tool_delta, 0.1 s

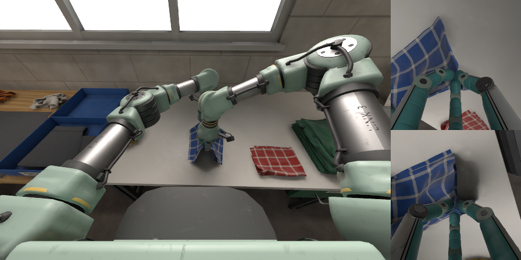R 51 496 334, -1 100 -1, -88 -1 -47, 3, tips 0 -12 146, 4 3 147, -11 4 145. L 58 494 495, 4 100 4, 10 -4 99, 2, tips 0 5 148, 9 -6 147, -8 -6 147. Base. Head 0 49. Camera 1430, 0 75 66, 100 0 0

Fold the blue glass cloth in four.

R500500461500500500518t500522486i472483474m526487481 L499502461500500500529t500473481i470518475m530518474 B500500500
